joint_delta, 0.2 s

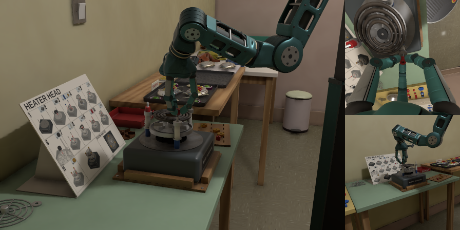R joints 7 18 97 -40 -102 -114, 471 -117 208, 0 0 -100, -7 100 0, 10, tips 0 -13 152, 12 7 152, -11 6 152. Torso joints 839. Base. Camera 908 832 517, -39 -87 -30, -91 40 1

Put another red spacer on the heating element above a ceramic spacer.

R500498496501505504490t500510495i487492493m513493493 B500500500
